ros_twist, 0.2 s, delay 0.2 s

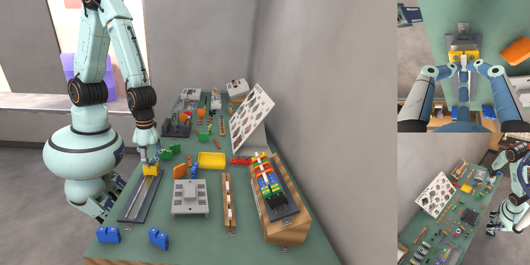R 238 -223 899, 0 0 -100, 76 -65 0, 6, tips 0 -11 145, 11 6 145, -8 5 146. Base. Camera 369 -856 1328, 8 90 -44, 100 -8 1

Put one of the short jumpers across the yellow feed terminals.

twist: {linear: {x: 0.000, y: 0.000, z: 0.000}, angular: {x: 0.00, y: 0.00, z: 0.00}}
gripper: {position: 0.013}
thumb: {thumb_x: 0.000, thumb_y: -0.020, thumb_z: 0.001}
index: {index_x: 0.022, index_y: 0.011, index_z: 0.000}
middle: {middle_x: -0.023, middle_y: 0.011, middle_z: 0.001}
cmd_vel: {linear: {x: 0.000, y: 0.000}, angular: {z: 0.00}}
